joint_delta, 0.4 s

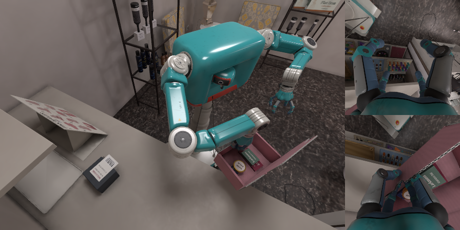R joints 66 42 -64 114 79 -96 82, 372 -133 1015, -3 -1 -100, 100 0 -3, 5, tips 0 -11 121, 4 0 123, 0 7 123, -4 0 123. L joints 33 74 -50 142 55 -83 -16, 319 301 979, 26 0 -97, -1 100 0, 96, tips 0 54 123, 55 0 123, 0 -55 123, -55 0 123. Torso joints 554. Base. Camera 516 -579 1696, -53 33 -79, 52 86 1

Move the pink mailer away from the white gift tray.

R499504501504498501500495t500521484i466500466m500466469r534500468 L502496499498500497501501t500499500i501500500m500500500r500500500 B508511343
